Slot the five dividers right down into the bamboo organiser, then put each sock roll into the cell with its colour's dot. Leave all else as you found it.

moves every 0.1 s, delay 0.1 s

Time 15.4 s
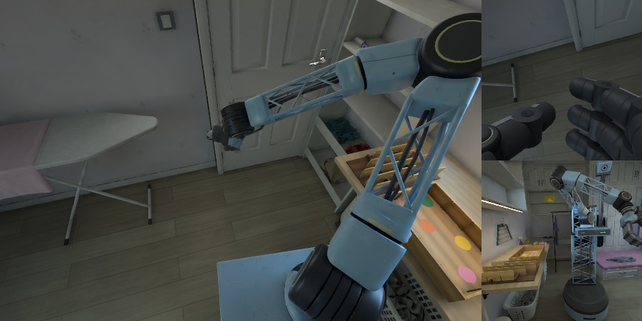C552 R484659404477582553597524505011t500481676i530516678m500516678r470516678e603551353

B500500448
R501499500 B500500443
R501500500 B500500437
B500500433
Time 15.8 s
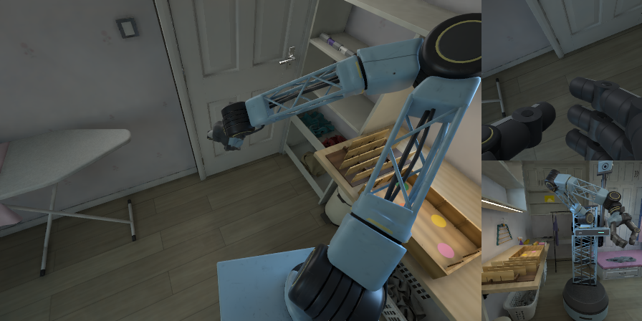C552 R485659404477582553597524505011t500481676i530516678m500516678r470516678e603551352

B500500429
B500500425
B500500422
R501500500 B500500419
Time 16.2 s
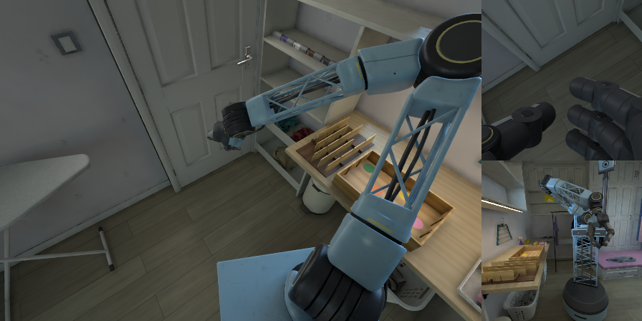C552 R485659404477582553597524505011t500481676i530516678m500516678r470516678e603551352

B500499418
B500499417
B500499417
B500499417
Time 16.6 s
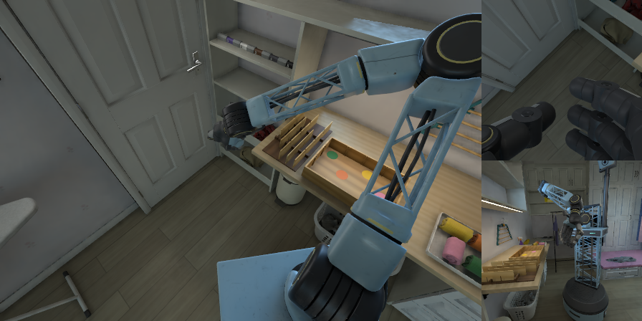C552 R485660404477582553597524505011t500481676i530516678m500516678r470516678e603552352

B500499418
B500499419
B500499421
B500499424
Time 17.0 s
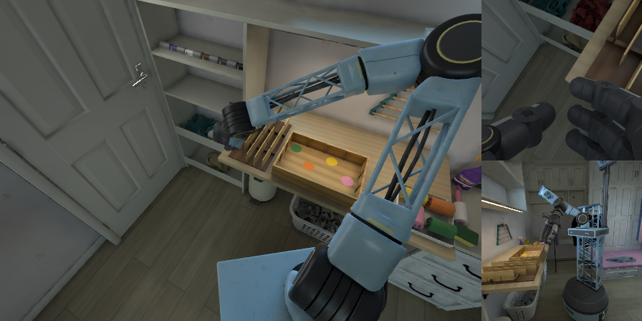C552 R485660404477582553597524505011t500481676i530516678m500516678r470516678e603552352

B500499428
B500499432
B500499436
B499499441
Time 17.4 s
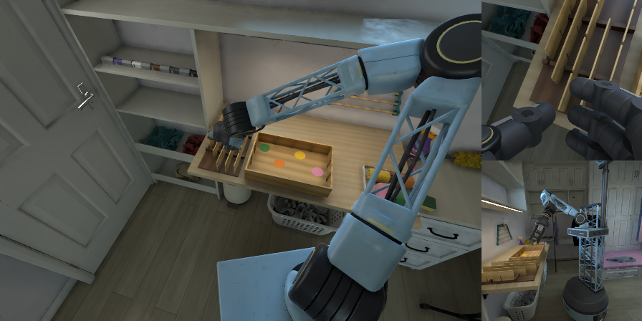C552 R485660404477582553597524505011t500481676i530516678m500516678r470516678e603552352

B499499447
R499499499 B500499453
B500499459
R499500500 B500499466
